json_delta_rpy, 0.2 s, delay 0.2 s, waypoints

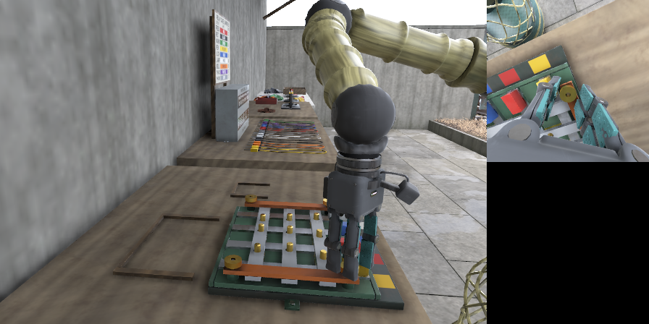R 669 176 75, -1 0 -100, 80 60 0, 38. Base. Camera 907 665 373, -13 -96 -26, -99 13 1

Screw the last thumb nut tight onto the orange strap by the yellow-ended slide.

{"arm": {"position": {"x": -0.3, "y": 0.2, "z": -0.4}, "rotation": {"roll": 0.2, "pitch": -0.2, "yaw": 47.5}}, "base": {"forward": -0.4, "left": 0.0, "turn_left": 0.0}}
